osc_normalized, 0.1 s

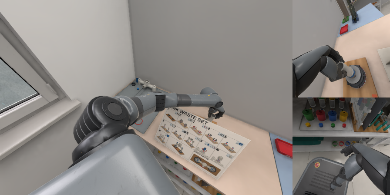R 190 -65 584, -37 37 -85, 90 -9 -43, 96, tips 17 -13 122, 29 106 123, 6 107 125, -18 107 121. L 721 102 967, 0 -3 -100, -75 66 -2, 23, tips 17 -27 123, 25 -67 124, 6 -67 124, -14 -43 56. Base. Head 54 46. Camera 98 65 1569, 41 56 -72, 81 -59 0

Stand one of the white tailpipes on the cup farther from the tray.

[0.000, 0.000, 0.000, 0.000, 0.000, 0.000, -1.00, 0.000, 0.000, 0.000, 0.000, 0.000, 0.000, 0.000, 0.000, 0.000, 0.000, 0.000, 0.000, -0.002, 0.001, -0.011, 0.000, 0.000, 0.000, 0.82, -0.007, -0.001, -0.004, 0.000, 0.000, 0.000, 0.000, 0.000, 0.000, 0.000, 0.000, 0.000, 0.000, 0.000, 0.000, 0.000, 0.000]
